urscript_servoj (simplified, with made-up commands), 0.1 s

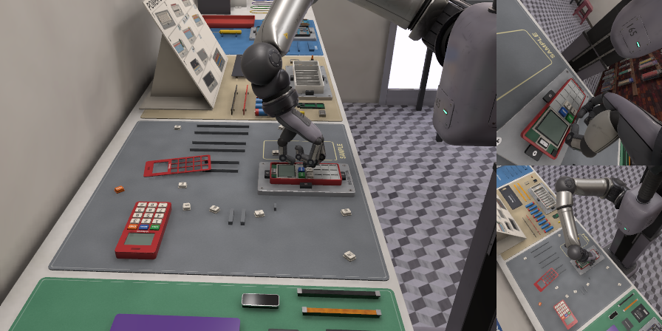R joints 116 20 57 102 143 68 61, 370 23 42, 16 10 -98, -98 13 -14, 5, tips 14 26 91, 15 53 91, 5 36 62, -8 34 55. Torso joints 726. Base. Camera 417 764 473, 5 -86 -50, -100 -6 -1
servoj([2.0248, 0.3561, 0.9868, 1.7812, 2.5021, 1.1868, 1.0640])
rq_move(238)
set_thumb([0.014, 0.026, 0.091])
set_index([0.015, 0.053, 0.091])
set_middle([0.005, 0.036, 0.062])
set_ring([-0.008, 0.034, 0.055])
set_torso([0.726])
set_base([0.000, 0.000, 0.0000])

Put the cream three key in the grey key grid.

servoj([1.9673, 0.3367, 0.9814, 1.5622, 2.5679, 1.1941, 1.2054])
rq_move(237)
set_index([0.015, 0.052, 0.091])
